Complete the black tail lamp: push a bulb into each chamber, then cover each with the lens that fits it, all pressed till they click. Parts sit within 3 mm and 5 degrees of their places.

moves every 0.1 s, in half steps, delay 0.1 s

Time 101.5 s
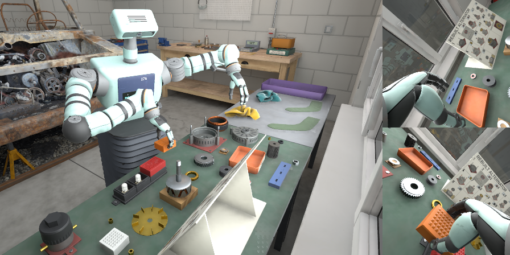C526 R471624463500600500576500435052t513508604i518573605m503573605e396589426 L550584491500600500448500585063t513499605i520423606m506423606e550551584

R443498417500492500500
R443502414497494500500
R444506419497494500500
R449512425500492500500
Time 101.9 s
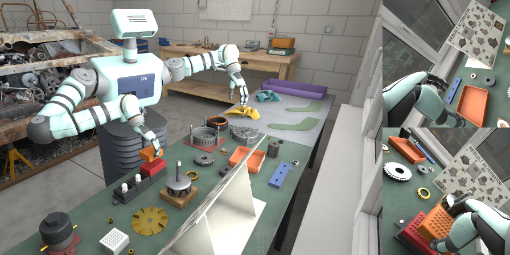C526 R460624447500600500579500439052t513508604i518573605m503573605e376588425 L550584491500600500448500585063t513499605i520423606m506423606e550551584

R456518435500494500500
R470524457499496501500
R484528479
R493518493
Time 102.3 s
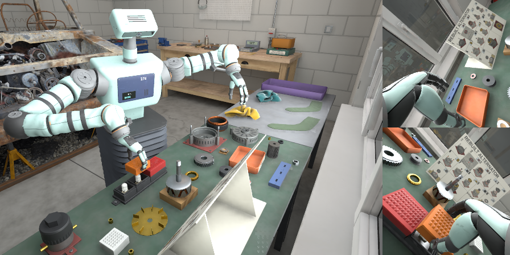C526 R451628433500600500582500443052t513508604i518573605m503573605e359586429 L550584491500600500448500585063t513499605i520423606m506423606e550551584

hold
hold
hold
hold
hold
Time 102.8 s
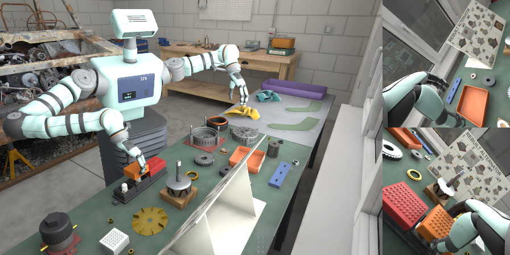C526 R450631432500600500582500443052t513508604i518573605m503573605e358587429 L550584491500600500448500585063t513499605i520423606m506423606e551551584

R501496504
hold
hold
R499498501
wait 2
R497496500501500499500
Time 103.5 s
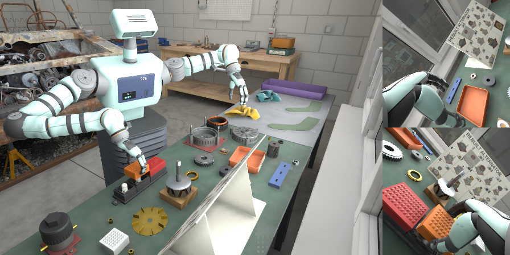C526 R451631432500600500582500443052t513508604i518573605m503573605e358587429 L550584491500600500448500585063t513499605i520423606m506423606e550551584

R496498501
R498510504501498499500
R501522504
R500526503
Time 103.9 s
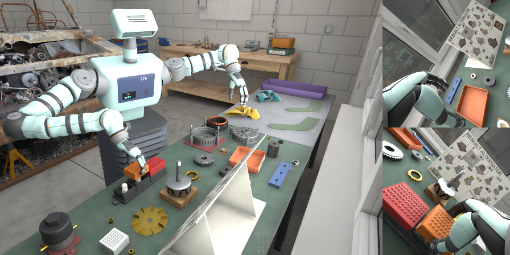C526 R450632432500600501582500443052t513508604i518573605m503573605e357588429 L550584491500600500448500585063t513499605i520423606m506423606e551551584

R499524501
R499516501
R500510503
R499506501
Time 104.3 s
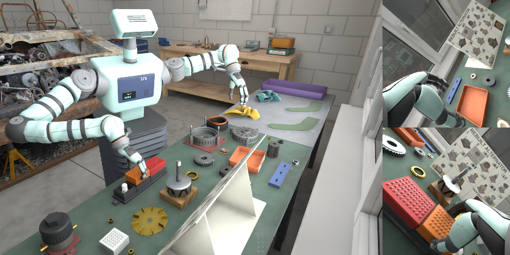C526 R451638432500600501582500443052t513508604i518573605m503573605e358592431 L550584491500600500448500585063t513499605i520423606m506423606e550551584

R499504501
hold
hold
R499504501t502533492i499477497m501487498
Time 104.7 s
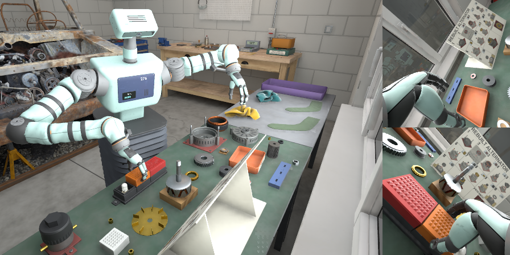C526 R451639432500600501582500443052t513508604i518573605m503573605e357592431 L550584491500600500448500585063t513499605i520423606m506423606e550551584

R499512501t503541487i499472495m501484497
R499516501t503542486
R499522501i500471494m500484497
R497528500t504542486i500472494
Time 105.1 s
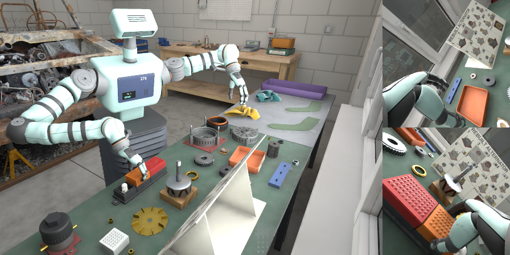C526 R451640432501600500582499443052t513509604i517572605m504573605e357593431 L550584491500600500448500585063t513499605i520423606m506423606e551551584

R497532500
R497532500
hold
hold
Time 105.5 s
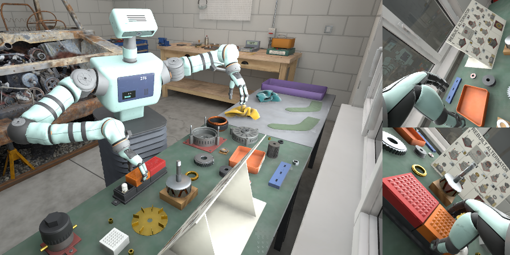C526 R451640432501600500582499443052t512508604i518571605m503572604e358594431 L550584492500600500448500585063t513499605i520423606m506423606e551551584

R497518500
R496508501
R496500501
R496492501500500500500
R497492503
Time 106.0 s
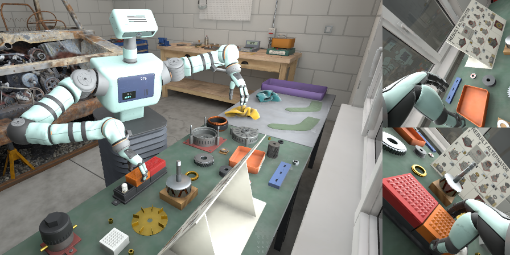C526 R451640432501600501582500443052t513507604i518571605m504572604e358593431 L550584491500600500448500585063t513499605i520423606m506423606e551552584

R497492503
hold
hold
Rt502534492i499479497m500488498
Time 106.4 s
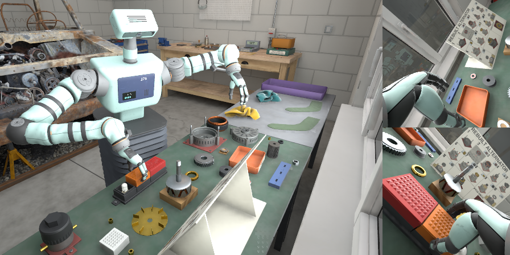C526 R451640432501600500582499443052t513508604i518572605m504572605e357593431 L550584491500600500448500585063t513499605i520423606m506423606e551551584

Rt500512499i500493500m500496500
Rt500499500i500501500m500501500
Rt500499500i500501500m500501500
Rt500498500i500501500m500501500
Rt500498500i500502500m500502500
Rt500495500i500505500m500505500
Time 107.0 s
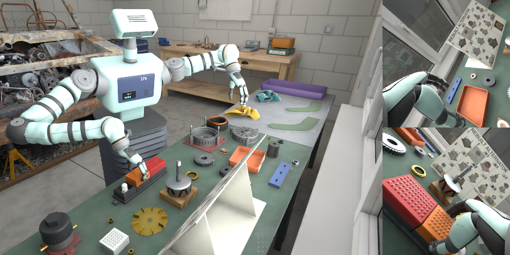C526 R451639432501600500582499443057t513505604i518574605m504575605e357592431 L550584491500600500448500585063t513499605i520423606m506423606e550551584

Rt500493500i500507500m500508500
Rt500496500i500504500m500505500
Rt500499500i499500500m500501500
Rt500502500i500497500m500497500
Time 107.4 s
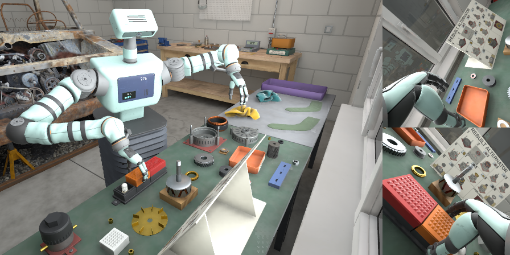C526 R451639432501600500582499443069t513499604i518580605m504581605e357592431 L550584491500600500448500585063t513499605i520423606m506423606e550551584

Ri500497500m500496500
R499498501
hold
hold
R499474501t500498500i500502500m500502500
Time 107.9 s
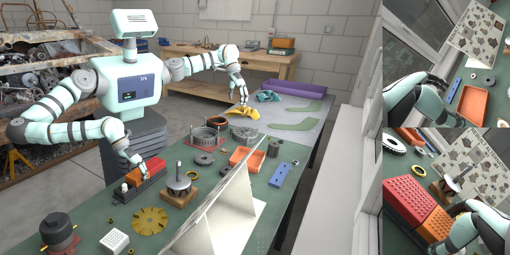C526 R451639432501600500582499443064t513501604i518577605m504577605e357592431 L550584491500600500448500585063t513499605i520423606m506423606e550551584

R498452494t500494500i500506500m500506500
R497446463
R494452430500498500500
R494466409
